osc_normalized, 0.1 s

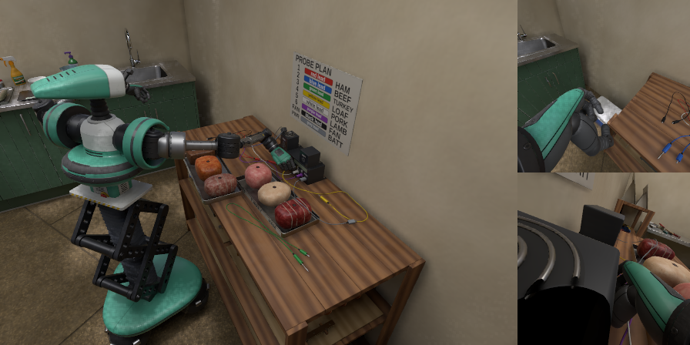R 495 -646 21, 14 -39 -91, -66 -72 21, 0, tips 13 38 105, 18 58 108, 6 46 62, -10 43 55, -22 42 50. L 537 212 244, 17 -57 -81, -94 -33 4, 11, tips 17 -28 106, 17 -66 108, 6 -44 74, -10 -40 66, -21 -39 60. Base. Camera -752 -974 905, 76 31 -57, 37 -93 0

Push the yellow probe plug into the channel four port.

[0.000, 0.000, 0.000, 0.000, 0.000, 0.000, 1.00, 0.000, 0.000, 0.000, 0.000, 0.000, 0.000, 0.000, 0.000, 0.000, 0.000, 0.000, 0.000, 0.000, 0.000, 0.000, 0.000, 0.000, 0.000, 0.000, 0.000, 0.000, 0.76, 0.000, 0.000, 0.000, 0.000, 0.000, 0.000, 0.000, 0.000, 0.000, 0.000, 0.000, 0.000, 0.000, 0.000, 0.000, 0.002, -0.001, 0.000]
